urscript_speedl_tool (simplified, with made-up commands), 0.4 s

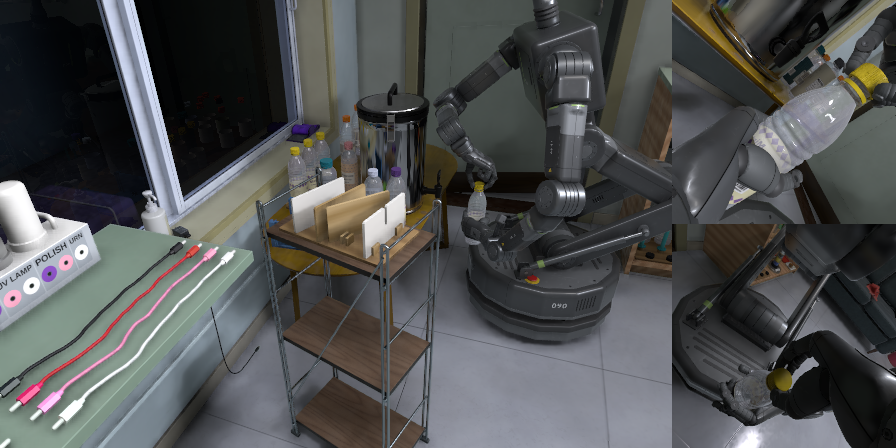R 438 726 1445, 1 100 0, 99 -1 -11, 23, tips 15 28 124, 24 67 125, 6 66 125, -10 43 56, -22 42 50. L 452 856 1482, 37 -1 93, 93 2 -37, 26, tips 17 -20 125, 23 -73 127, 4 -48 117, -12 -53 118, -28 -90 109. Base. Camera 1278, -3 51 86, 100 6 0

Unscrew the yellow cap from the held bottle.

right: speedl(in_tool([0.000, 0.000, 0.000, 0.00, 0.00, 0.00]), a=5)
right: rq_move(232)
right: set_thumb([0.000, 0.000, 0.000])
right: set_index([0.000, 0.000, 0.000])
right: set_middle([0.000, 0.000, 0.000])
right: set_ring([0.000, 0.000, 0.000])
right: set_little([0.000, 0.000, 0.000])
left: speedl(in_tool([-0.002, 0.008, -0.002, -0.18, 0.01, 0.00]), a=5)
left: rq_move(225)
left: set_thumb([0.000, 0.000, 0.000])
left: set_index([0.000, 0.000, 0.000])
left: set_middle([0.000, 0.000, 0.000])
left: set_ring([0.000, 0.000, 0.000])
left: set_little([0.000, 0.000, 0.000])
set_base([0.000, 0.000, 0.000])
